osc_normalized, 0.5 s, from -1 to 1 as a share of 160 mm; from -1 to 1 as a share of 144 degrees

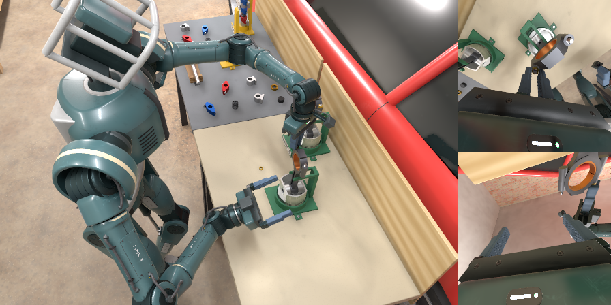R 487 -70 236, 88 30 37, -33 94 2, 110. L 532 118 257, 0 -2 -100, -62 -79 1, 14. Base. Camera 392 -715 1170, -5 65 -76, 100 9 0

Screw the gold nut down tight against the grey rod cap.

[0.000, 0.000, 0.000, 0.000, 0.000, 0.000, -1.00, 0.018, 0.010, 0.001, -0.001, -0.004, -0.329, 0.86, 0.000, 0.000, 0.000]
